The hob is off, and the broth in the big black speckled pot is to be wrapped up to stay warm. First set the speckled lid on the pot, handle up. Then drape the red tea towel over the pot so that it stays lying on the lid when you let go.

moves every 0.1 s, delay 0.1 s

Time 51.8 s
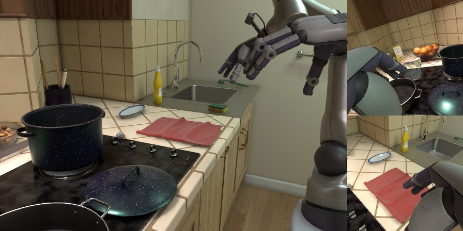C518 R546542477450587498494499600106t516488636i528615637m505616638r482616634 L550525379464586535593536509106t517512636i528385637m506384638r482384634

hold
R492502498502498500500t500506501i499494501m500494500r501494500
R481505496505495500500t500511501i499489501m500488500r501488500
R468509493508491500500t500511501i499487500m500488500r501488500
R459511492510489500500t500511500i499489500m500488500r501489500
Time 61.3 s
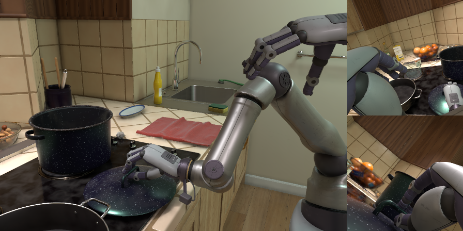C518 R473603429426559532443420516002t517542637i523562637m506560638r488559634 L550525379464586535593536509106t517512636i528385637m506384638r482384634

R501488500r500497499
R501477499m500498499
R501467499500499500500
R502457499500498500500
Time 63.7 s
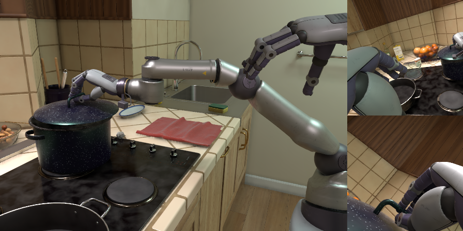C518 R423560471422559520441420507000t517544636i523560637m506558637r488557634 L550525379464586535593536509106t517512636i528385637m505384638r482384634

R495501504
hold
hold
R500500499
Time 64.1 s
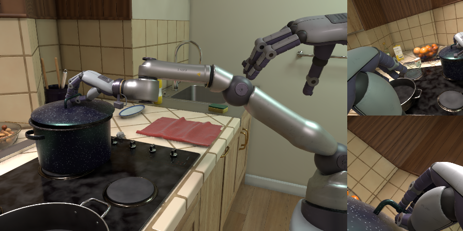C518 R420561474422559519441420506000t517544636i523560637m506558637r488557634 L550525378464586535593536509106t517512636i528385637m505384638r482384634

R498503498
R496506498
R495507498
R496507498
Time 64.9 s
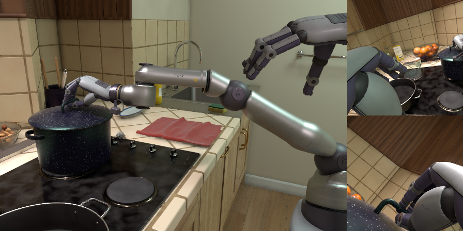C518 R418565473421559519441419506000t517545636i523560637m506558637r488556633 L550525379464586535593536509106t517512636i528385637m505384638r482384634

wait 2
Rt500505499i500496499m500500499r500499500
R500499499t500501500i500501500m500501500r500501500
R500498499t500499500m500502500
R500497500t500499500i500502500m500502501r500502500
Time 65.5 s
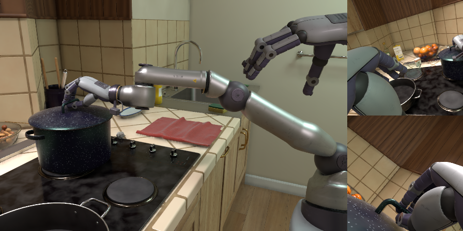C518 R417566473421559519441419506000t516545636i523560637m506557636r488556633 L550525379464586535593536509106t517512636i528385637m505384638r482384634

R500496500t500499499i500502500m500503501r500503500
R501495500t501499499i500503500m500503500r500504500
R506491499t501492499i501509500m500511500r499511500
R512486497t501485499i501515500m500513500r499516500
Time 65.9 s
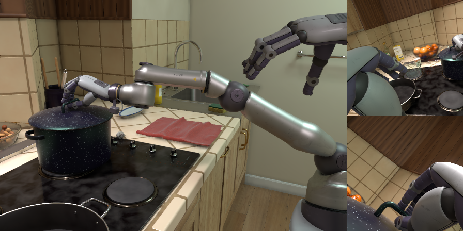C518 R417564473422559519441419506005t516539636i523562637m505560637r488559633 L550525379464586535593536509106t517512636i528385637m505384638r482384634

R519481496t501478499i502519501m500519501r498519501
R524477497t500476499i502520501m500516501r498521501
R528475498t500481501i502519501m500517501
R531473499t499484501i502518500m500519500r498519500
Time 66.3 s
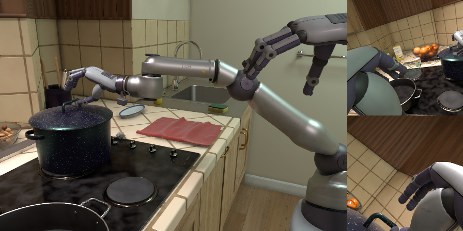C518 R425556472421559519441419506046t517518636i525582638m506579638r486579634 L550525379464586535593536509106t517512636i528385637m506384638r482384634

R529475501t500486501i502518500m500521500r498518500
R523479501t500485501i502518500m500522500r498519499
R513489501t500485499i501512500m500520500r498517500
Rt500489499
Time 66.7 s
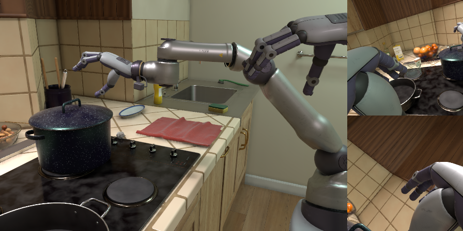C518 R436545471421559519441419506090t517498637i527605639m506603638r484602634 L550525378464586535593536509106t517512636i528385637m506384638r482384634

R500501500500500500500i501505499r499508500
Rr500505500
hold
hold
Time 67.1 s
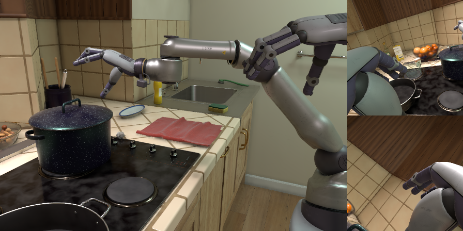C518 R438545472421559519441419506106t517488636i528614638m505616638r482615634 L550525378464586535593536509106t517512636i528385637m506384638r482384634

hold
Rr500498500
Rr502480502
Rr504451494
Rr506429472
Rr505436455
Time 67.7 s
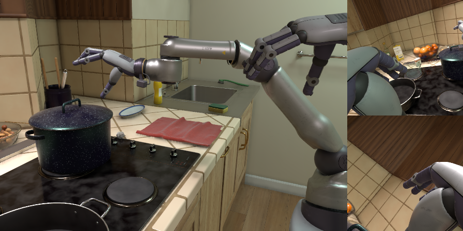C518 R438545472421559519441419506106t517488636i528615637m505616638r484596636 L550525379464586535593536509106t517512636i528385637m505384638r482384634

Rr503463464
hold
Rr500495490
R501501501499500500500t500507502i500498501m500497500
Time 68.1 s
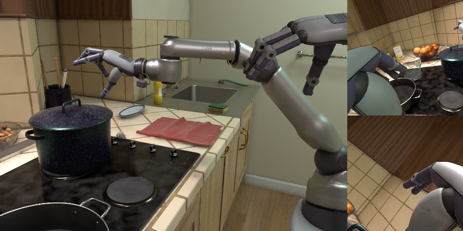C518 R438545472421559519441419506106t517487636i528615637m506616638r489533594 L550525379464586535593536509106t517512636i528385637m506384638r482384634

R507505506496503500500t500513501i499492501m500491500
R515509512493507500500t500516501i499489501m500488500r500500499
R522513517491510501500i499489500m500488500
R526516520489512501500t500510500i499490500m500488500
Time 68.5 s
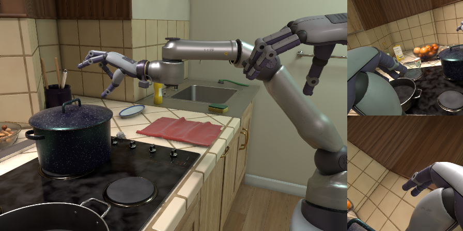C518 R441547474422560520442420514092t517499637i528608639m506608638r489530588 L550525378464586535593536509106t517512636i528385637m505384638r482384634

R528517522488513501500t500512500i499490500m500488500
R529518522488513501500t500507500i499490500m500488500
R529519523487513500500t500505500i499491500m500494500
R529519523487513500500t500503500i499493500m500495500
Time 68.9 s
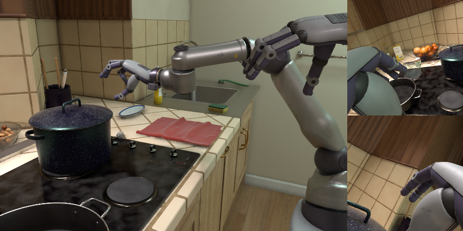C518 R453554484425562523448423537066t517512637i526595638m505594638r489531589 L550525379464586535593536509106t517512636i528385637m506384638r482384634

R529519523487514500500i500497500m500497500
R529519523487514500500t500501500i500500499r500500499
R528519523487513500500t500506499i500497499m500495499r500499497
R529519524487513500500t500501500i500499500m500499500r500500499
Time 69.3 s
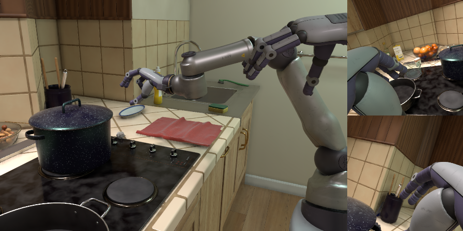C518 R465562494429566525458432561058t517514637i526589638m505589638r489531588 L550525378464586535593536509106t517512636i528385637m505384638r482384634

R528519523488513500500t500506499i500495500m500496499r500499498
R527520522488513500500t500498500i500500501m500502500r500500502
R527522522487513500500i500501500
R526522522487513500500i500502500
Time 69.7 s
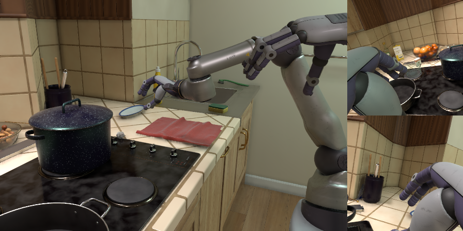C518 R478571504433570525473445579051t517519636i526586638m506586637r489530587 L550525378464586535593536509106t517512636i528385637m505384638r482384634

R526522522487514500500m500501500
R525524521487513500500
R525524520488513500500
R524525520488513500500
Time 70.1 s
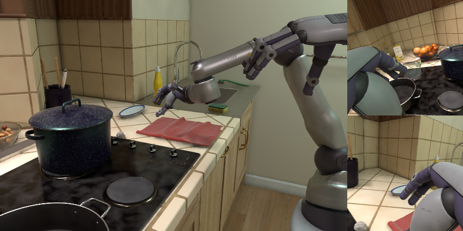C518 R490581513438574524490462592056t517516637i526588638m506588638r489530588 L550525378464586535593536509106t517512636i528385637m506384638r482384634

R524526520487513500500
R524527520487513500500
R522526518488512500500
R520526517489512500500
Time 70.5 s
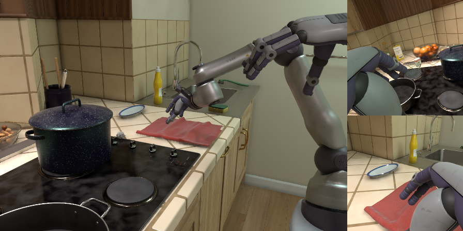C518 R500592521441578521509480598056t517516637i526588638m506588638r489530588 L550525378464586535593536509106t517512636i528385637m506384638r482384634

R516521514491509500500
R512516510493507500500
R507508505496504500500
hold
